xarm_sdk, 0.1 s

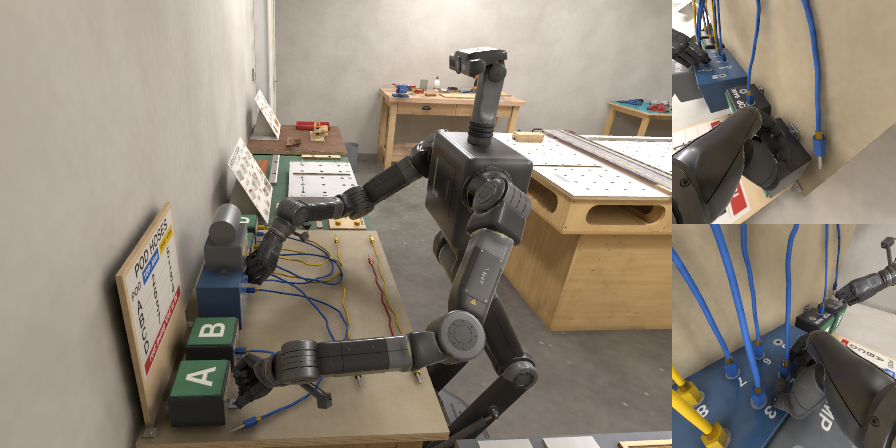R 614 1 99, 82 -9 -56, -17 91 -38, 11, tips 18 29 105, 18 66 107, 7 44 73, -10 40 66, -22 39 59. L 600 412 40, 74 17 -65, 1 97 26, 0, tips 17 -40 106, 20 -51 108, 6 -44 72, -10 -40 64, -21 -39 57. Base. Camera 483 1093 784, -10 -90 -43, -99 9 5
right.set_servo_cartesian([613.7, 1.4, 99.4, -145.8, 46.9, -143.0])
right.set_gripper_position(101)
right.move_thumb(17.9, 28.6, 105.5)
right.move_index(17.9, 66.0, 107.3)
right.move_middle(6.6, 44.0, 72.9)
right.move_ring(-10.2, 39.9, 65.6)
right.move_little(-21.6, 38.9, 59.0)
left.set_servo_cartesian([600.2, 412.3, 40.5, 158.3, 45.9, 163.8])
left.set_gripper_position(0)
left.move_thumb(17.5, -40.1, 106.2)
left.move_index(20.0, -51.0, 107.9)
left.move_middle(6.2, -43.7, 71.8)
left.move_ring(-9.6, -39.8, 63.7)
left.move_little(-20.9, -38.7, 57.1)
base.move(0.0, 0.0, 0.0)

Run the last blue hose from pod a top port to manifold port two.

right.set_servo_cartesian([613.9, 1.3, 99.3, -145.9, 46.9, -143.0])
right.set_gripper_position(99)
right.move_thumb(17.9, 28.4, 105.4)
right.move_index(17.6, 65.8, 107.8)
right.move_middle(6.6, 43.9, 72.3)
right.move_ring(-10.3, 39.9, 65.6)
right.move_little(-21.0, 38.7, 58.8)
left.set_servo_cartesian([609.3, 411.5, 40.8, 158.3, 45.8, 163.8])
left.set_gripper_position(4)
left.move_thumb(17.5, -42.4, 105.0)
left.move_index(19.9, -48.4, 106.5)
left.move_middle(6.2, -43.7, 68.8)
left.move_ring(-9.6, -40.8, 61.7)
left.move_little(-20.4, -39.7, 55.3)
base.move(0.2, 0.1, 0.0)
